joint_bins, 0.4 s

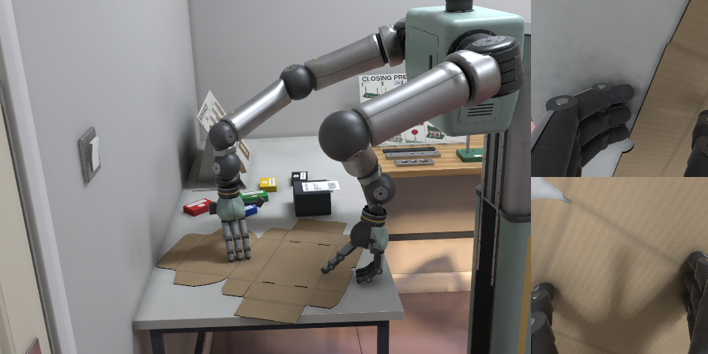R joints 72 14 -97 51 -70 -7 27, 617 -134 817, 0 1 -100, -18 98 1, 126, tips 0 -76 145, 23 74 146, 0 74 147, -23 74 147. L joints 77 18 -128 123 -63 -43 1, 314 103 810, 20 1 -98, 96 -20 20, 67, tips 0 89 138, 23 4 138, 0 4 138, -23 4 138. Torso joints 821. Base. Camera 656 1471 1598, -8 -94 -34, -99 11 -6

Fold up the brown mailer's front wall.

128 126 127 125 128 129 126 255 128 128 128 128 128 128 128 128 128 128 128 128 128 129 128 127 130 129 126 135 128 128 128 128 128 128 128 128 128 128 128 128 127 128 128 128
